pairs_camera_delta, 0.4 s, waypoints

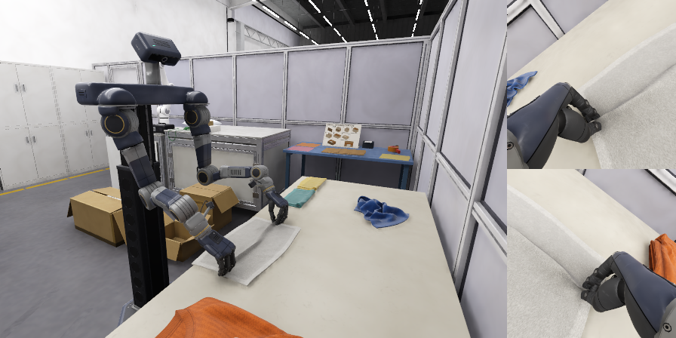R -89 318 875, 8 93 36, 92 7 -39, 1, tips 17 33 125, 22 49 125, 7 48 124, -12 47 122, -28 49 109. L 104 234 1198, -5 99 12, -84 -11 53, 2, tips 16 -33 125, 21 -48 125, 6 -51 125, -13 -47 122, -28 -49 110. Base. Camera 1346, 1 -97 -25

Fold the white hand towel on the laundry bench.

R: position x=+1 y=-16 z=-5 rotation rx=+0.4 ry=-0.1 rz=+0.3 grip=-1 thumb thumb_x=+3 thumb_y=+40 thumb_z=-20 index index_x=-4 index_y=-22 index_z=-11 middle middle_x=-2 middle_y=-9 middle_z=-5 ring ring_x=+0 ring_y=+0 ring_z=+0 little little_x=+0 little_y=+0 little_z=+0 | L: position x=-1 y=-17 z=-3 rotation rx=+0.3 ry=+0.0 rz=+0.5 grip=-2 thumb thumb_x=+5 thumb_y=-40 thumb_z=-20 index index_x=-2 index_y=+21 index_z=-11 middle middle_x=-1 middle_y=+11 middle_z=-6 little little_x=+0 little_y=+0 little_z=+0 | base forward=+0 left=+0 turn_left=+0.0
